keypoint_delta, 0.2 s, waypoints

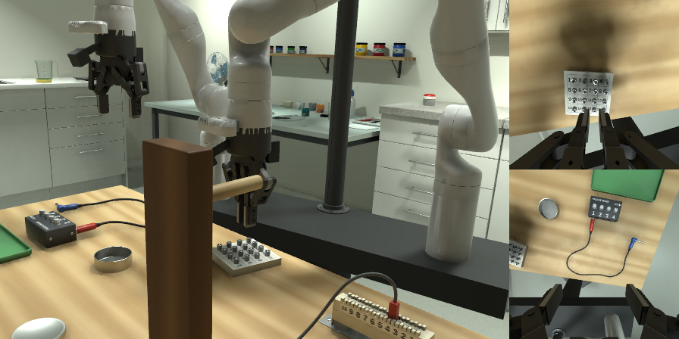R -262 117 893, 0 100 0, -83 0 56, 85. L -6 262 736, 0 100 1, -57 0 82, 14. Camera 347, 1 25 97, 100 -3 0

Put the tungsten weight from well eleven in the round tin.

R500500500 L499514501501500499499500497
